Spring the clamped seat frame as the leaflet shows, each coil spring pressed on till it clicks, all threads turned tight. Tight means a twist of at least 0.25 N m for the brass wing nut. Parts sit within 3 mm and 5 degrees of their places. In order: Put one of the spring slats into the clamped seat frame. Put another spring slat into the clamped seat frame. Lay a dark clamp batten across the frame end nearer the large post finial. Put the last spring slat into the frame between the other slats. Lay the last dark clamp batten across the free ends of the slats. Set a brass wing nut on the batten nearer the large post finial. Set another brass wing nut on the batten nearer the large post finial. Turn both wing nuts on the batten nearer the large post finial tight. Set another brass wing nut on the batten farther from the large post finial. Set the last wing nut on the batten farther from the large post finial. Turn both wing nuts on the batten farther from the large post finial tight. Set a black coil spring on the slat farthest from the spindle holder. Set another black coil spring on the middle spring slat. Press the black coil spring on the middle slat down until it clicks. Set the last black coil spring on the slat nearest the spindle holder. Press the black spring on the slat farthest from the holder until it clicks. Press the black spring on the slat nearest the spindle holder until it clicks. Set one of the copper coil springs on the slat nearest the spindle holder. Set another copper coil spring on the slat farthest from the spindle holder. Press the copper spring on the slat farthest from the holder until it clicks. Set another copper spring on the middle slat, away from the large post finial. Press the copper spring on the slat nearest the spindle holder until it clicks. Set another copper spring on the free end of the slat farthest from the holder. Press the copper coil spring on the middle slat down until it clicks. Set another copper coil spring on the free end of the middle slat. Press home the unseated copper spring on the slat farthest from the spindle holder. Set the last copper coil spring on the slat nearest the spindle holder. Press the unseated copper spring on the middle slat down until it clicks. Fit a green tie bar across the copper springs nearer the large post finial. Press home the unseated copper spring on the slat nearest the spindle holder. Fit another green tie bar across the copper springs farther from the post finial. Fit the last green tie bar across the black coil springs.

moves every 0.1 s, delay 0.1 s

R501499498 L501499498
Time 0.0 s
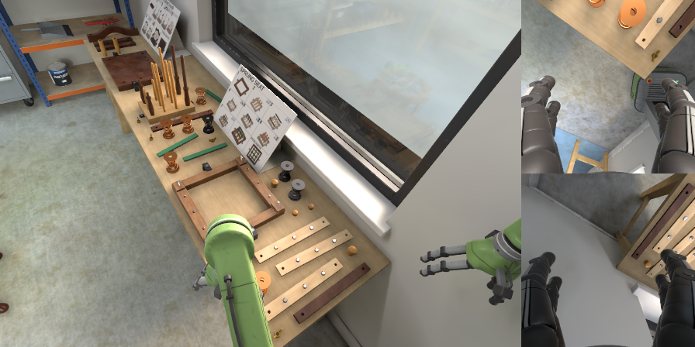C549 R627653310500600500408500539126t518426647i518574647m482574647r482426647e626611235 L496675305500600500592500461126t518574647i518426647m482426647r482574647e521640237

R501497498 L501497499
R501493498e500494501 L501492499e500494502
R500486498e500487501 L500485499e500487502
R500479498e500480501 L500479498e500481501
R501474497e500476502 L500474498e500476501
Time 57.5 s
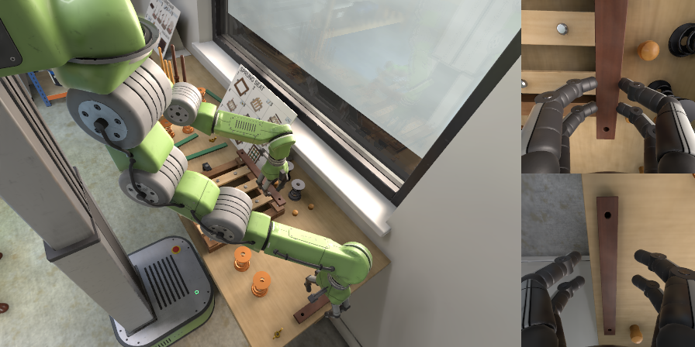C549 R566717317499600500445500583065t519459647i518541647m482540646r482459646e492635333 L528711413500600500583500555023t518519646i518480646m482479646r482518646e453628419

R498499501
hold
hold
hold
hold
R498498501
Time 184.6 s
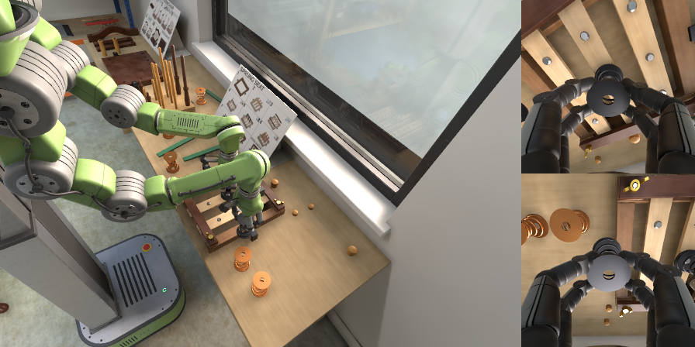C549 R505696368500600500444500583022t519482645i518520645m482521645r482482645e432644348 L488704410500600500494500600028t518522645i518478646m482478646r482523645e412634419

Ri503462480m503463480r503536481 Li502538481m502537481r502463483
Ri503462480m503463480r503536481 L498499501i502538481m502537481r502463482
Ri503462480m503463480r503536481 Li502538481m502537481r502463482
Ri503462480m503463480r503536481 Li502538481m502537481r502463483
Ri503462480m503463480r503536481 L498499500i502538481m502537481r502463483
Ri503462480m503463480r503536481 Li502538481m502537481r502463482
Ri503462480m503463480r503536481 Lt500476489i502537482m502536482r502465483
Ri503462479m503463479r503536480 Lt500488496i501519494m501518494r501482494
Ri503462479m503463479r503536480 L498501500t500501500i500501500m500500501r500500501
Ri503462480m503463480r503536481 Li500499500m500499500r500501500
Ri503462480m503463480r503536481 L498500501t500501500i500499500m500499500r500501500
Ri503462480m503463480r503536481 L499498501t500501500i500498500m500498500r500501500
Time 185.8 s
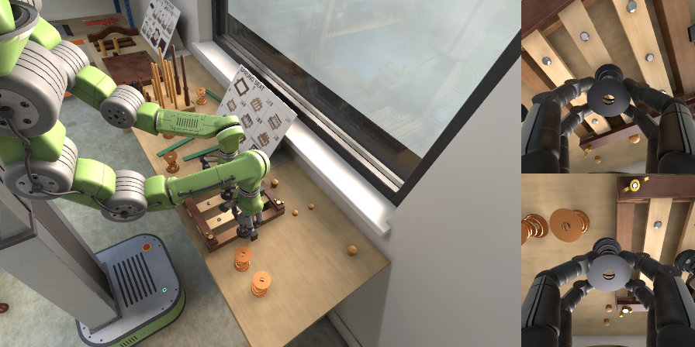C549 R505696368500600500444500583022t519482645i518520645m482521645r482482645e432644348 L488704410500600500494500600032t518525646i518476646m482477647r482525646e411634419

Ri503462479m503463479r503536480 L499497501t500502500i500497500m500497500r500502500
Ri503462479m503463479r503536480 L499495500t500510500i500489500m500489500r500510500
Ri503462480m503463480r503536481 L498493500t500517501i500484500m500483500r500515500
Ri503462480m503463480r503536481 L498490500i500486500r500514500
Ri503462480m503463480r503536481 L498487501t500507500
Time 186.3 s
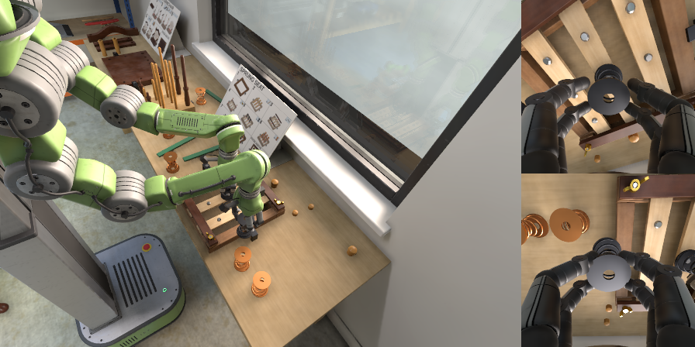C549 R505696368500600500444500583022t519482645i518520645m482521645r482482645e432644348 L488702410500600500493500600058t518538646i518464647m482464647r482536646e411634419

Ri503462479m503463479r503536480 L498487508t500502500
Ri503462479m503463479r503536480 L497489518
Rt498521491i503462480m503463480r503536481 L496494524
Ri503462480m503463480r503536481 L496499525
Ri503462479m503463479r503536480 L497505518
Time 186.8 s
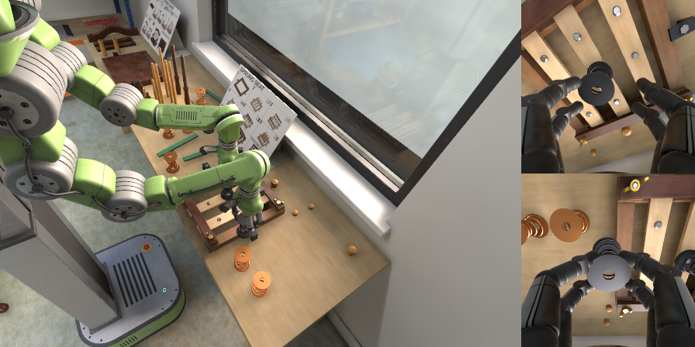C549 R505696368500600500444500583022t519482645i518520645m482521645r482482645e432644348 L488697416501600500493500600068t518542647i518459646m482458646r482542646e410634422

Ri503463479m503463479r503536480 L498508509
Ri503463479m503463479r503536480 L499509502
Ri503463480m503464480r503536480 L498509500
Rt499522490i503463480m503464480r503536480 L497511500
Ri503463480m503464480r503536480 L497514501i500499501
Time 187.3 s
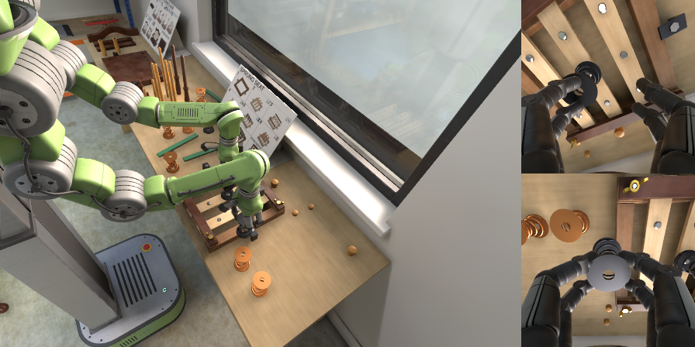C549 R505696368500600500444500583022t519481646i518520645m482520645r482482645e432644348 L488699420501600499494501600068t518542647i518459645m482459646r482542646e410634424

Ri503463480m503464480r503536480 L497515501i500499502m500499501
Rt498522490i503463480m503464480r503536480 L498515501
R500500503i503463480m503464480r503536480 Li500498503m500498502
R499500506i503463480m503464480r503536480 Lm500497502
R498500514i503463480m503464480r503536480 L497508501i500497503
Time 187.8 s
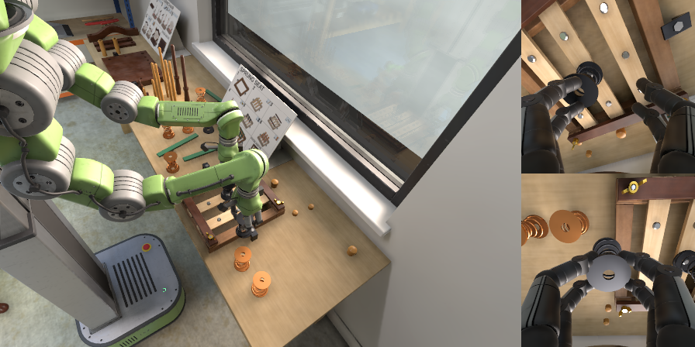C549 R505696369500600500444500583022t519481646i518520645m482520645r482482645e432644348 L488700420501600497494503600067t518542647i518459645m482459645r482542646e411634424

R496500523i503463480m503464480r503536480 L497498501
R492500532i503463480m503464480r503536480 L497491503
R488499538i503463480m503464480r503536480 L495487507503498500500
R486501538i503463480m503464480r503536480 L491484516502497500500i500500499m500501500
R487504534i503463480m503464480r503536480 L487485526501496500500i500501499
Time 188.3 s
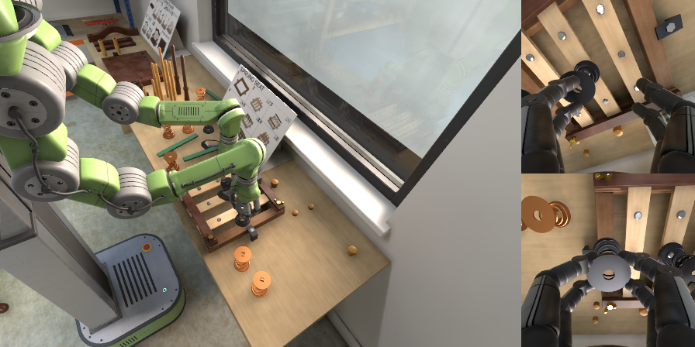C549 R503697381500600499444500583022t519481646i518520645m482521645r482482645e432644351 L488697422500600499493501600070t518542647i518456648m482457647r482542646e409635424

R490508526i503463480m503464480r503536480 L484489538500494500500i500501499m500501499
R494510517i503463480m503464480r503536480 L481495549500492500500
R497508509i503463480m503464480r503536480 L479499556501491501500
Ri503463480m503464480r503536480 L478500559501490501500
Ri503463480m503464480r503536480 L478499560500490500500
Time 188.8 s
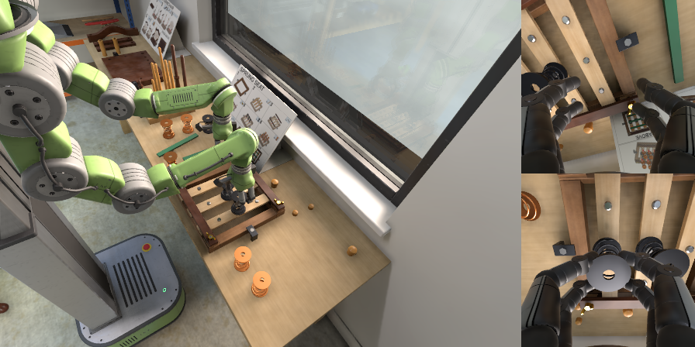C549 R499701394500600499444500583022t519481646i518520645m482520645r482482645e433645355 L479693446500600500480500598069t518542647i518458647m482458646r482542646e402637434

Ri503463480m503464480r503536480 L477500559500490500500
Ri503463480m503464480r503536480 L477500559501490500500
Ri503463480m503464480r503536480 L477499559501491500500
Ri503463480m503464480r503536480 L477499560501491501500
Ri503463480m503464480r503536480 L478499560501490501500
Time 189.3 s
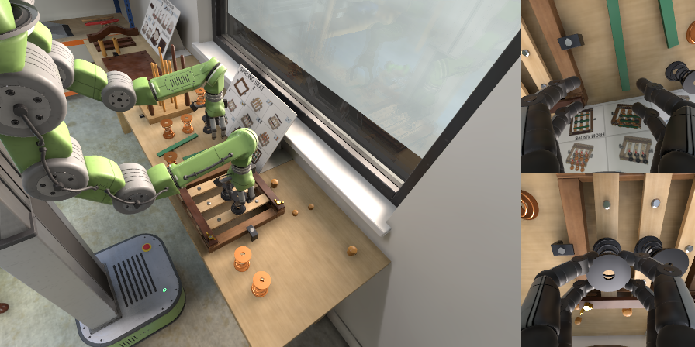C549 R499701394500600500444500583022t519481646i518520645m482520645r482482645e433645354 L470693474501600499465501594069t518542647i518458647m482458646r482542646e399637443

Ri503463480m503464480r503536480 L478502558501490500500
Ri503463480m503463480r503536480 L478503557501491500500
Ri503463480m503463480r503536480 L480510550501492500500
Ri503463480m503464480r503536480 L484518542501493500500
Ri503463480m503464480r503536480 L487521530501495500500
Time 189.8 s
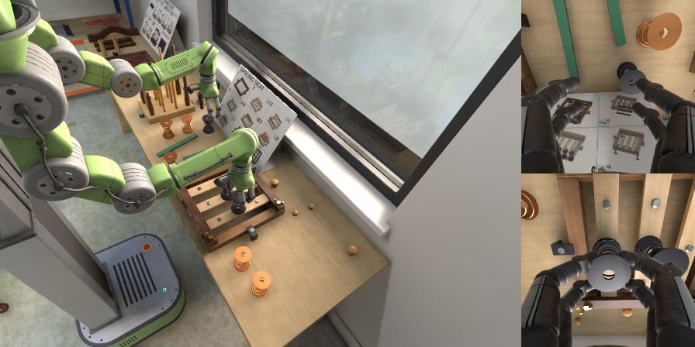C549 R499701394500600500444500583022t519481646i518520645m482520645r482482645e433645354 L459696506500600499449501586069t518542647i518458647m482458646r482542646e399633459

Ri503463480m503464480r503536480 L492516519501497500500
Ri503463480m503463480r503536480 L496510509501498500500
Ri503463480m503463480r503536480
Ri503463480m503464480r503536480
Ri503463480m503464480r503536480 L499499498
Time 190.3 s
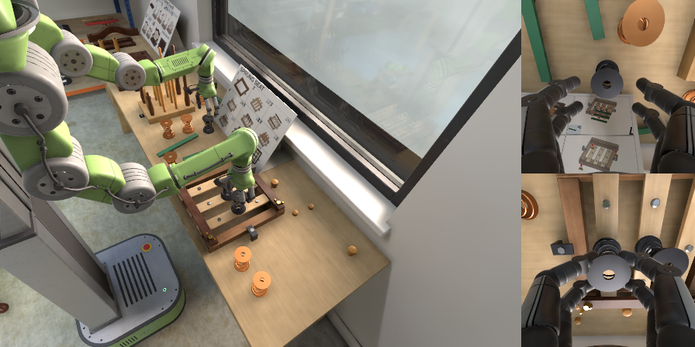C549 R499701394500600500444500583022t519481646i518520645m482520645r482482645e433645354 L457703514499600500445500584069t518542647i518458647m482458646r482542646e400632462

Ri503463480m503464480r503536480
Ri503463480m503463480r503536480
Ri503463480m503463480r503536480
Ri503463480m503464480r503536480 L500499498
Ri503463480m503464480r503536480
Ri503463480m503464480r503536480
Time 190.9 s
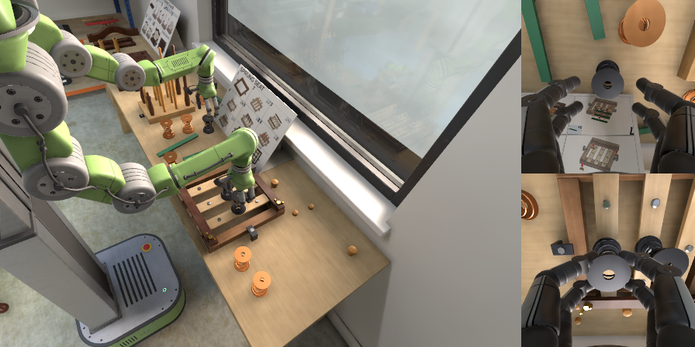C549 R499701394500600500444500583022t519481646i518520645m482520645r482482645e433645354 L457703514500600500445500584069t518542647i518458647m482458646r482542646e400632462

Ri503463480m503463480r503536480
Ri503463480m503463480r503536480
R499500500i503463480m503464480r503536480
R499502501i503463480m503464480r503536480
R499504501i503463480m503464480r503536480
R500505500i503463480m503463480r503536480
R500505500i503463480m503463480r503536480
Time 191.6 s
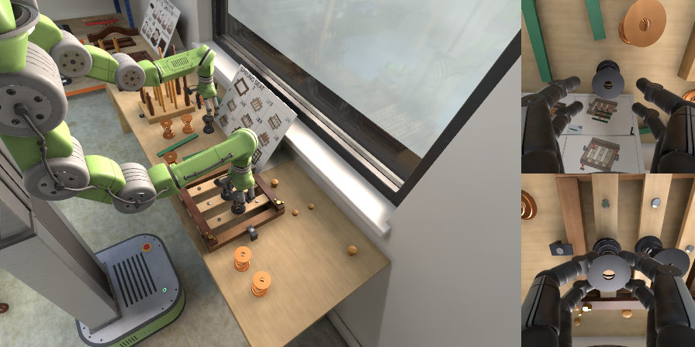C549 R499702394500600499444500583022t519481646i518520645m482520645r482482645e433645355 L457703513500600500445500584069t518542647i518458647m482458646r482542646e400632462

R499504499i503463480m503464480r503536480
R499504499i503463480m503464480r503536480
R499502499i503463480m503464480r503536480
Ri503463480m503464480r503536480
Ri503463480m503464480r503536480
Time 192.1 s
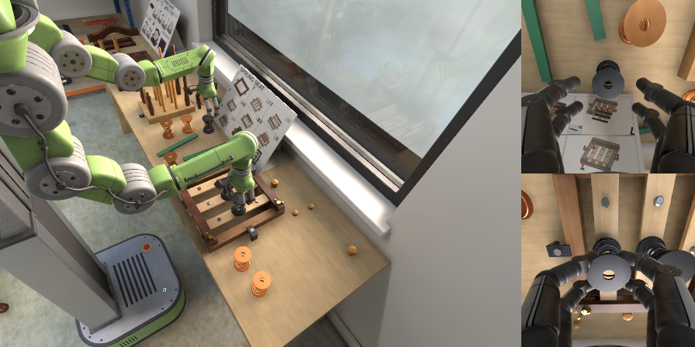C549 R499704394500600500444500583022t519481646i518520645m482520645r482482645e433646354 L457703513500600500445500584069t518542647i518458647m482458646r482542646e400632462

Ri503463480m503464480r503536480
Rt499516494i502473488m502473488r502527488 L499502499t500497500i500503500m500504500r500497500
R499501499t500505499i501491498m501491498r501509498 L499510499500500499500t500495500i500505500m500505500r500495500
R499502499501500500500t500499500i500500501m500501500r500500501 L500518499t500495500m500505500
R499501499t500499500i500501500m500501500r500499500 L500520500t500495500i500505500m500505500r500495500
R499500499t499499499i500501499m500501499r500499499 L500518500t500495500i500505500m500505500r500495500
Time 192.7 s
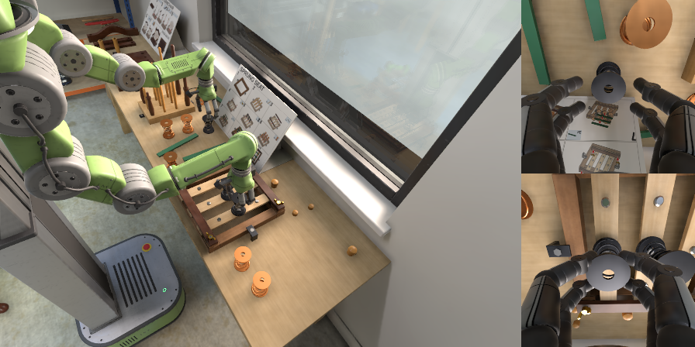C549 R499704394500600500444500583025t519480646i518521646m482522646r482480646e433646354 L457707513500600500445500584061t518538647i518461647m482462646r482538646e400632462

R500498499t499499499i500502499m500502500r500499499 L499514500t500495500i500505500m500505500r500495500
R500497499t499494500i500506500m500506500r500494500 L499509499t500495500i500505500m500505500r500495500
R500494498t500486501i500514501m500514501r500486501 L499505499t500495500i500505500m500505500r500495500
R499492498t500479500i500521500m500520500r500479500 Lt500495500i500505500m500505500r500495500
R499488498t500485500i500515500m500515500r500484500 Lt500495500i500506500m500505500r500495500
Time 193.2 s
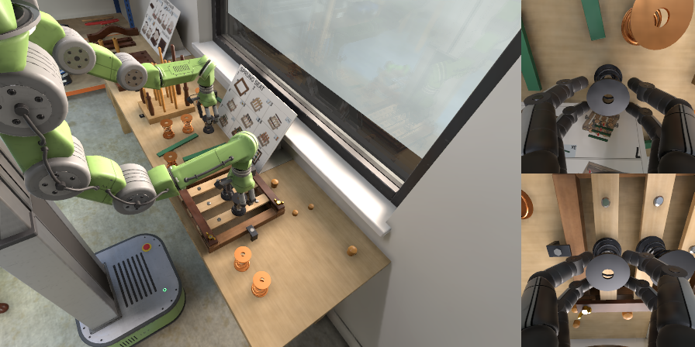C549 R499703394500600501444500583046t518469647i518531646m482532646r482470646e433646354 L457714514500600500445500584046t518530647i518469647m482469646r482531646e401632463

R500486497t500493500i500508500m500507500r500491500 Lt500495500i500506500m500505500r500495500
R507486490 Lt500495500i500506500m500505500r500495500
R513491481m500500501 Lt500495500i500506500m500505500r500495500
R515497478 Lt500495500i500506500m500505500r500495500
R512503481 Lt500499500i500502500m500501500r500499500
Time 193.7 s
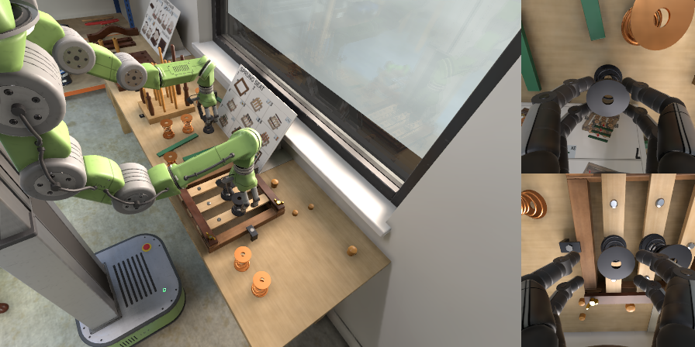C549 R502698390500600501444500583068t518458646i518542646m482542646r482458646e434644353 L457714514500600500445500584032t519524647i518476647m482475647r482525647e401632463

R507507489 Lt500489496i500517494m500516495r500484495
R502508496 Lt500478490i500531485m500530486r500470486
R499508499 Lt500472486i500539478m500539479r500461479
R498511499i500499501 Lt500481492i500529487m500529487r500471487
R499514498 Lt499484494i500526489m500525490r500475490
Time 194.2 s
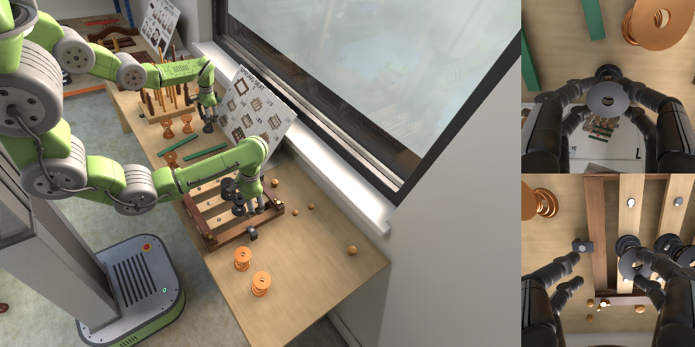C549 R505699385500600502444498583068t518458647i518543646m482542646r482458646e436644353 L457714513501600500445500584023t519519645i518480645m482479645r482520645e401632463

R499516498
R500516498m500500501
Ri500499502
hold
R499513498i500499503m500500502 L502499500
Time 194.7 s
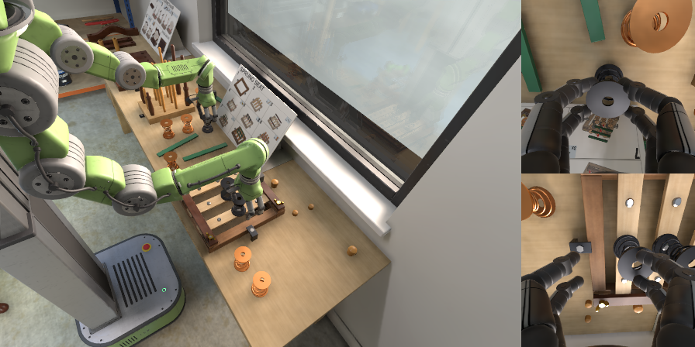C549 R505700385498600504444496582068t518458647i518542645m482542645r482458646e436644352 L456714513501600500445500584023t519519645i518480645m482479645r482521645e401632463

R499504498 L503495498
R498495499i500499503 L503488493
R497491502 L505477484
R494489505 L505468474
R490487509499501498500i500500499m500500499 L507464462t499481492i500529487m500529487r500471487
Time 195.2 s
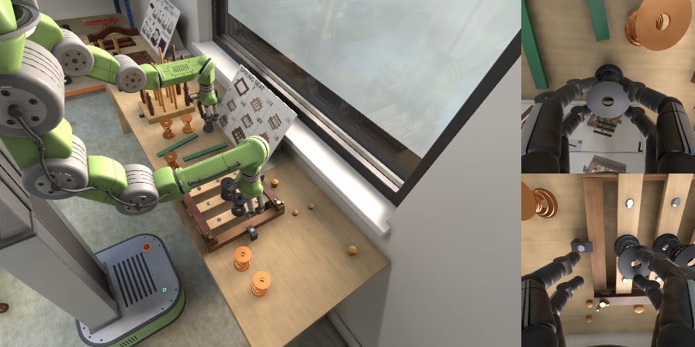C549 R505698386499600501444498583067t518458647i518542648m482542647r482458646e435644353 L459708510500600500445500584023t519519645i518480645m482479645r482521645e399635458

R487486512499501499500 L509466452t499478490i500533484m500533484r500467484
R490490511 L513476445t499476488i500536481m500536481r500464481
R494497508 L515486441
R498500504 L517495440t499476489
L517498440r500465482
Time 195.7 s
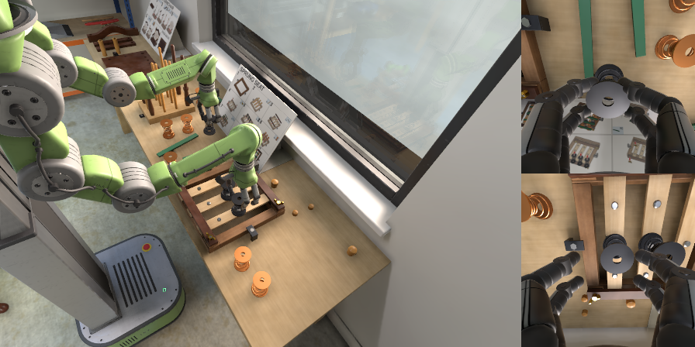C549 R501694391500600500445500583067t518458647i518542647m482542646r482458646e434643354 L464695484501600501445500584022t519518645i518481645m482480645r482520645e396639444

L515500440
L514499439
L514499439
L514499441
L514499443
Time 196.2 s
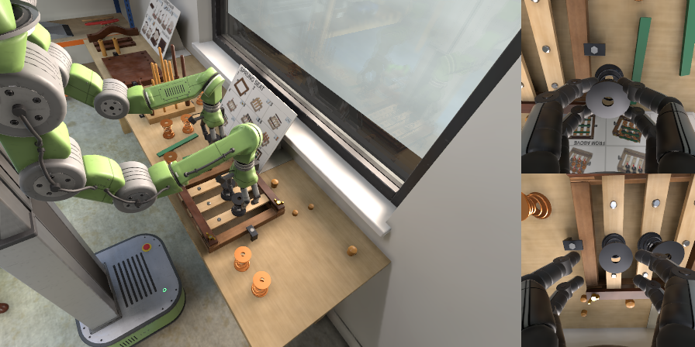C549 R501694391500600500445500583067t518458647i518542647m482542646r482458646e434643354 L471695452500600501445500584022t519518645i518481645m482480645r482520645e396641433

L514500447
L511505455i501532483m501532483
L508509465
L505510477
L502509486
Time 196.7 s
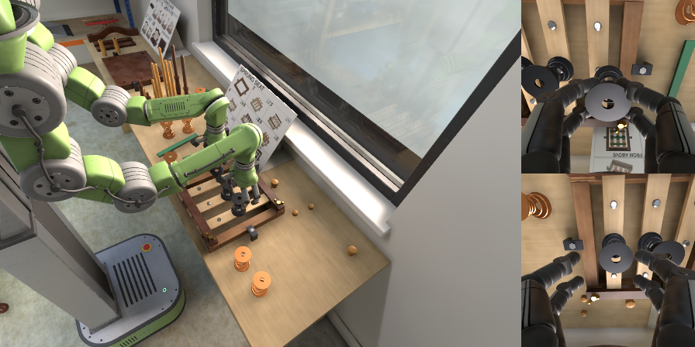C549 R501694391500600500445500583067t518458647i518542647m482542646r482458646e434643354 L476697430500600501445499583018t519516644i518483645m482482644r482518644e399641427

L500506493
hold
hold
hold
hold
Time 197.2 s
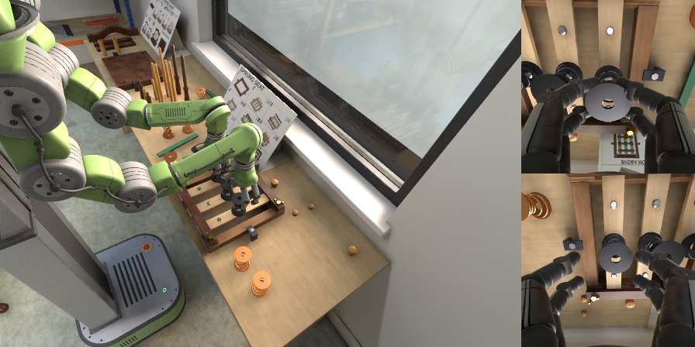C549 R501694391500600500445500583067t518458647i518542647m482542646r482458646e434643354 L477700426500600500445500584018t519516644i518483645m482482644r482518644e400641426

hold
L498499501
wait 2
Li501532483m501533483r501468483
Li501532483m501533483r501468483
L499500500i501532483m501533483r501468483
L499506500i501532483m501533483r501467483
